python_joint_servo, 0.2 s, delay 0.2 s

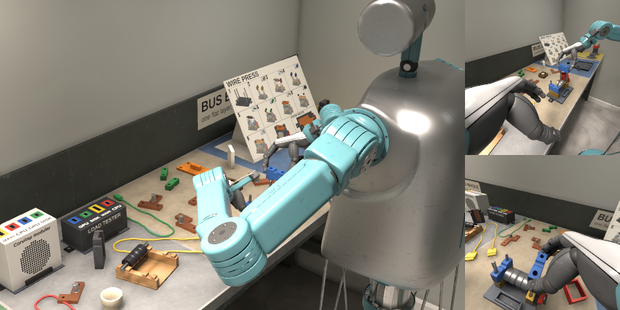R joints 18 41 -34 120 34 -58 58, 435 -130 144, 0 52 -85, 100 -1 0, 54, tips 14 11 124, 24 80 126, 7 81 125. L joints 19 68 -37 127 84 -43 19, 329 165 191, -29 -49 -82, -86 51 0, 72, tips 15 -3 124, 24 -90 125, 7 -90 125. Torso joints 431. Base. Camera -460 1243 1002, 55 -71 -44, -79 -61 1
right.servo_j([0.309, 0.711, -0.592, 2.086, 0.594, -1.009, 1.012])
right.gripper.move(0.054)
right.move_thumb(0.014, 0.011, 0.124)
right.move_index(0.024, 0.080, 0.126)
right.move_middle(0.007, 0.081, 0.125)
left.servo_j([0.339, 1.189, -0.650, 2.220, 1.464, -0.749, 0.337])
left.gripper.move(0.072)
left.move_thumb(0.015, -0.003, 0.124)
left.move_index(0.024, -0.090, 0.125)
left.move_middle(0.007, -0.090, 0.125)
torso.move(0.431)
base.move(0.000, 0.000, 0.000)

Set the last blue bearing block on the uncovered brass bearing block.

right.servo_j([0.302, 0.708, -0.594, 2.077, 0.587, -0.996, 1.008])
right.gripper.move(0.040)
right.move_thumb(0.016, 0.039, 0.119)
right.move_index(0.023, 0.066, 0.124)
right.move_middle(0.007, 0.068, 0.122)
left.gripper.move(0.073)
left.move_middle(0.007, -0.091, 0.125)
